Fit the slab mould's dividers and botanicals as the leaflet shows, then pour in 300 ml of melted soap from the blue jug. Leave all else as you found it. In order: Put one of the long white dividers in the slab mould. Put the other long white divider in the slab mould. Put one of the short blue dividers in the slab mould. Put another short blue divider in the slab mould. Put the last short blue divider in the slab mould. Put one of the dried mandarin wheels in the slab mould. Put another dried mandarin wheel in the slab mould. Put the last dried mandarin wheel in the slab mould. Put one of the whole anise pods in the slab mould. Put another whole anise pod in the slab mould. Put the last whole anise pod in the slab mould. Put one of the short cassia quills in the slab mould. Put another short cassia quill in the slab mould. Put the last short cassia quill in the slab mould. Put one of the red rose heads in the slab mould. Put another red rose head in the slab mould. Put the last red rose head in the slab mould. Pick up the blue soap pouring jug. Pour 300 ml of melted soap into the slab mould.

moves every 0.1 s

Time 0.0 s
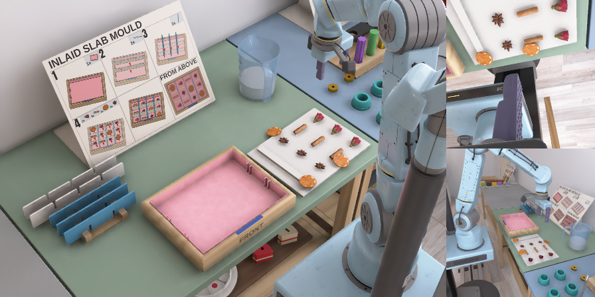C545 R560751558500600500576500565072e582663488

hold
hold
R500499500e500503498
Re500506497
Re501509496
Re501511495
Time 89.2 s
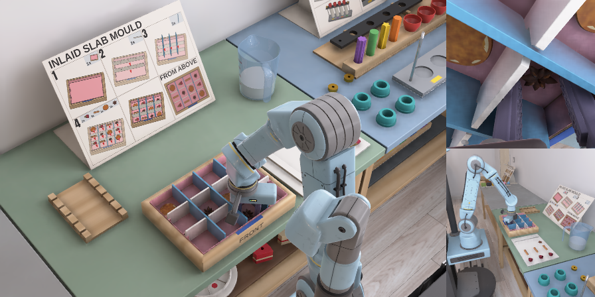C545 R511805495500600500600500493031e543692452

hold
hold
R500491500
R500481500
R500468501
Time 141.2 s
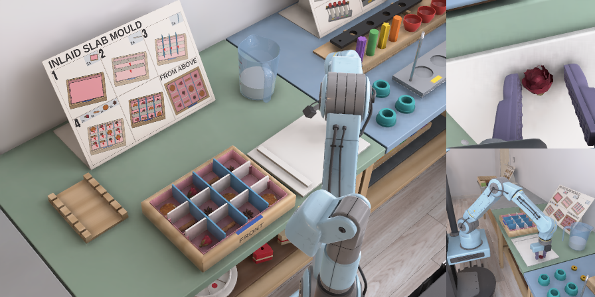C545 R576806571500600500566500425035e561717500

R502504498
hold
hold
R500499500500500500483
hold
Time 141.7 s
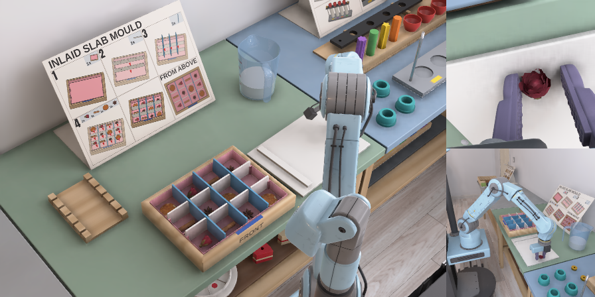C545 R577807571500600500567500425027e562717500

R500500500
hold
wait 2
R500500500500500500494
R500499500
R500491500
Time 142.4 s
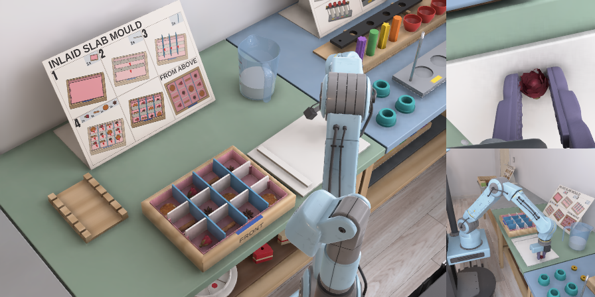C545 R577807571500600500567500425022e562717500

R499480499
R495466496
R489460491
R476467480
R465482471
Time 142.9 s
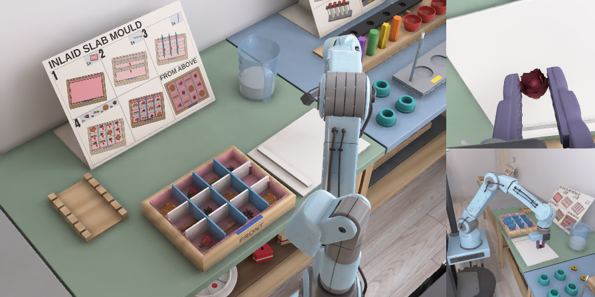C545 R571791566500600500566500425022e558709491

R459492468
R458498467499501500500e487482472
R457500466
R458500466
R457500466
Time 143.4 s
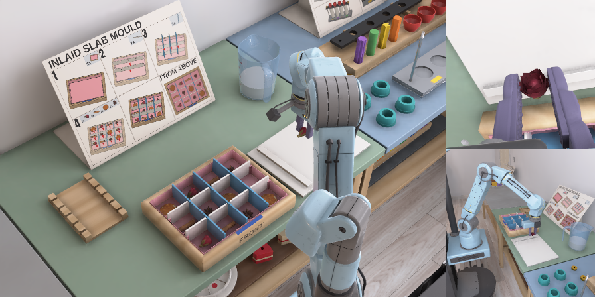C545 R548789548500600500566500425022e550699476

R458500467
R459500467
R458500466
R457500466500501500500
R461501469
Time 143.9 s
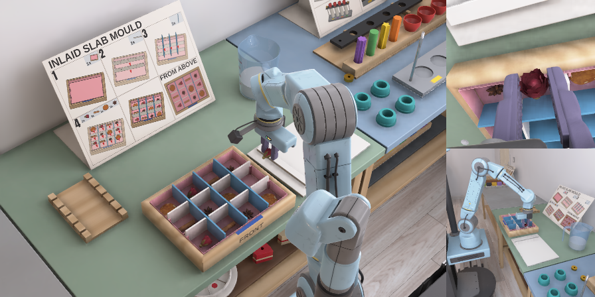C545 R525789529501600500565500424022e544694462

R471504477
R482507485
R492505494
R498501498
hold
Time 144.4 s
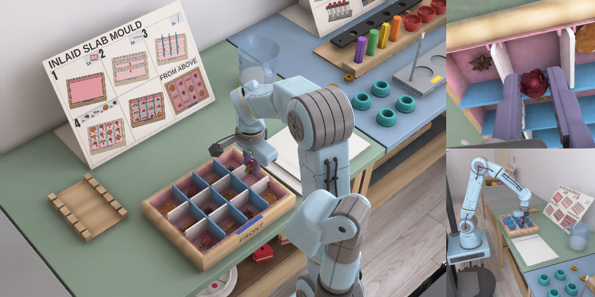C545 R516791522501600500565500424022e542694459

hold
R500509500
R499518499500500501500
R499526500
R500529500
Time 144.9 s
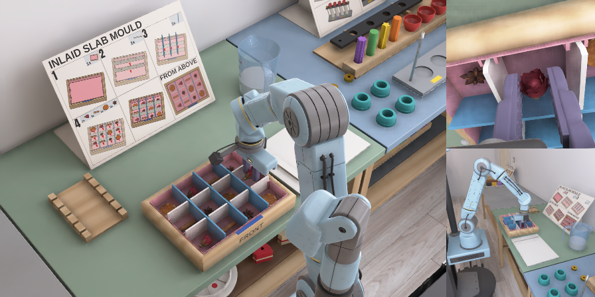C545 R516799522500600500565500424022e540695463

R500523500
R500514499500500500510
R501506500500500500504
hold
R500500500
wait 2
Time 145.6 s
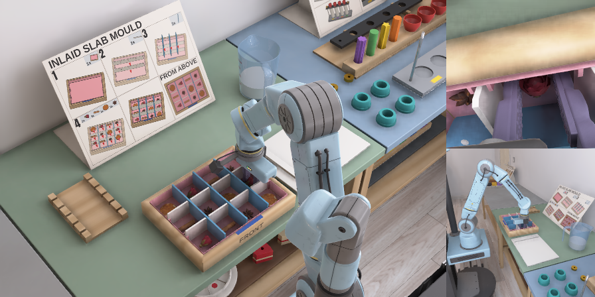C545 R516805522500600500565500424026e538697467

hold
R500492500
R500483500
R500471500
R500464500
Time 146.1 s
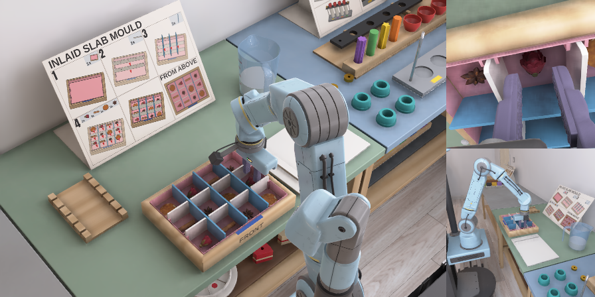C545 R516795522500600500565500424026e540695463

R500469500
R500479500
R500490500
hold
hold
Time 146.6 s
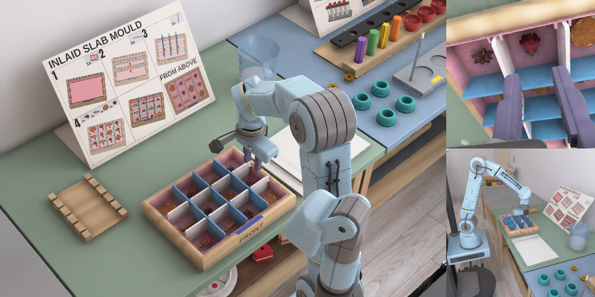C545 R516788522500600500565500424026e542693458

R500500500
B500498500
B500490500
B501476500
B501462500
B500455500
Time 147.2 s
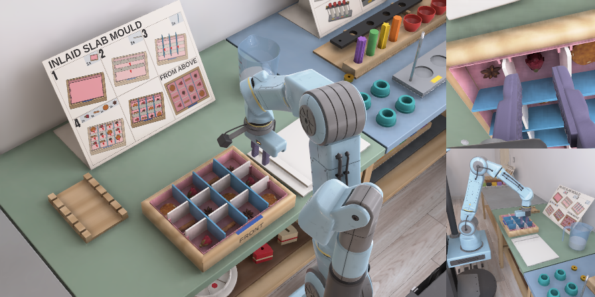C545 R523788528500600500565500424026e550693464

B500456500
B500463500
B500477500
hold
hold
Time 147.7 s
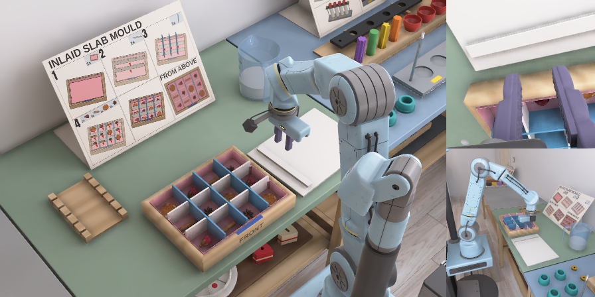C545 R536787539500600500565500424026e562693475

hold
hold
hold
R499495507500500500524
R497489516500499500500
